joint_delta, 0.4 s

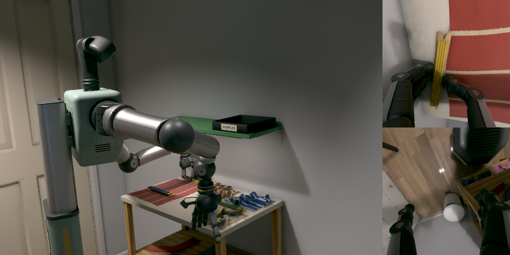R joints 85 78 -109 126 -71 -15 47, 348 -368 78, 0 0 -100, 0 100 0, 126, tips 0 -75 145, 23 74 147, 0 74 147, -23 74 147. L joints 24 7 21 77 -23 -93 15, 614 395 14, 15 3 -99, -96 -22 -16, 18, tips 0 1 140, 23 -33 147, 0 -34 147, -23 -49 147. Torso joints 767. Base. Camera -218 -1583 701, 39 90 -18, 91 -41 -6

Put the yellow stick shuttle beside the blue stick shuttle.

L502500501497500500499485t500501501i500505499m500504499r500504500
